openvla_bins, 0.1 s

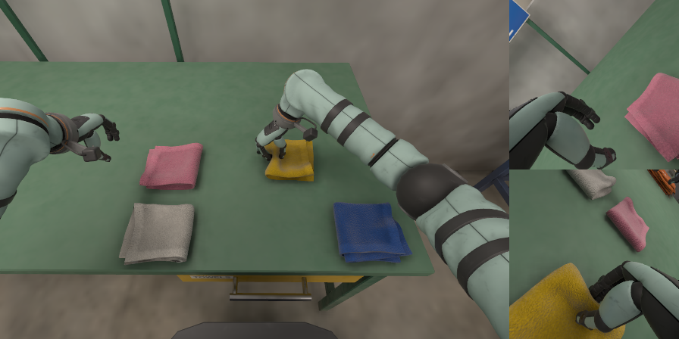R 52 -34 649, 26 58 77, -97 16 21, 14, tips 12 22 105, 18 48 106, 4 50 106. L -307 -48 525, 0 48 88, 0 88 -48, 39, tips 13 -14 104, 18 -65 105, 4 -65 105. Base. Head 0 45. Camera 1342, 0 -60 -80

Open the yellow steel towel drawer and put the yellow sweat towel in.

129 128 128 128 128 128 0 128 128 128 128 126 127 128 127 127 128 128 128 128 128 128 123 128 128 128 128 128 128 128 128 128 128 128 128 128 128
